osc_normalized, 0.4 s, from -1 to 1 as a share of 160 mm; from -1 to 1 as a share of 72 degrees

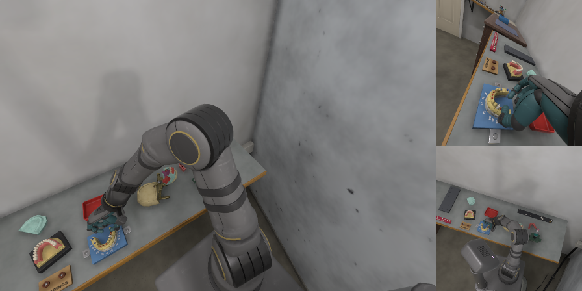R 380 240 64, -21 13 -97, 54 84 0, 8, tips 14 24 91, 15 54 92, 5 36 62. Base. Head -39 48. Camera 1 109 688, 52 -43 -74, -63 -78 0

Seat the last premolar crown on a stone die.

[0.440, -0.398, 0.005, -0.021, -0.038, 0.031, 0.79, 0.000, 0.000, 0.000, 0.000, 0.000, 0.000, 0.000, 0.000, 0.000, 0.000, 0.000, 0.000, 0.000, 0.000]
